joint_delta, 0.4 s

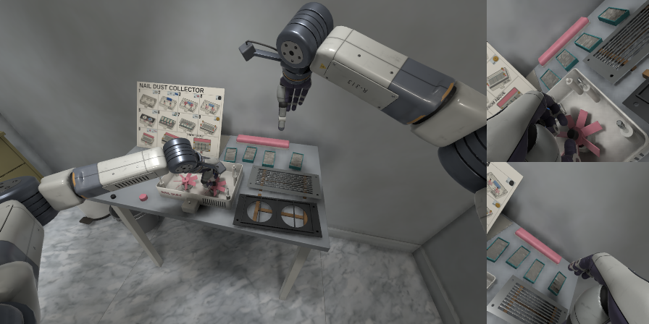R joints 101 11 -75 79 -117 94 -117, 625 21 301, 0 0 -100, 100 0 0, 96, tips 15 -12 123, 21 106 124, 4 106 125, -13 107 122, -28 104 102. L joints 63 58 -70 114 48 -68 51, 557 229 52, 0 0 -100, -99 13 0, 11, tips 17 -29 106, 17 -66 108, 6 -44 74, -10 -40 66, -21 -39 60. Torso joints 600. Base. Head 13 40. Camera 133 19 540, 74 17 -65, 23 -97 0

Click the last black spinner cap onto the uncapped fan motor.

L536604526530602513428504t500503501i500497500m500500500r500500500l501500499 B500500500
